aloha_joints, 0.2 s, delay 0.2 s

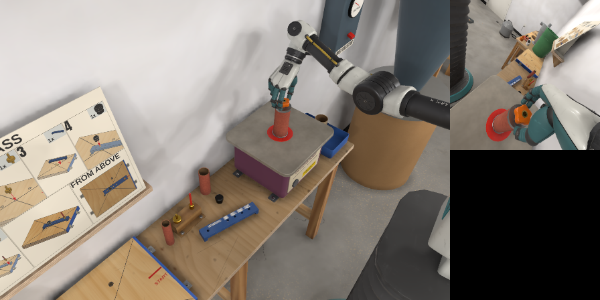R joints 70 16 38 45 -110 -86, 602 -293 336, 0 0 -100, 6 100 0, 47, tips 15 16 124, 24 78 126, 6 78 125, -10 40 66, -22 39 59. Torso joints 453. Base. Camera 176 601 1099, 43 -55 -72, -81 -59 -2
[1.217, 0.281, 0.665, 0.781, -1.924, -1.507, 0.49, 0.015, 0.016, 0.124, 0.024, 0.078, 0.126, 0.006, 0.078, 0.125, -0.010, 0.040, 0.066, -0.022, 0.039, 0.059, 0.453, 0.000, 0.000, 0.000]

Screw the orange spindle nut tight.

[1.212, 0.280, 0.674, 0.784, -1.924, -1.499, 0.25, 0.015, 0.028, 0.124, 0.024, 0.065, 0.126, 0.006, 0.065, 0.125, -0.010, 0.040, 0.066, -0.021, 0.039, 0.059, 0.453, 0.000, 0.000, 0.000]
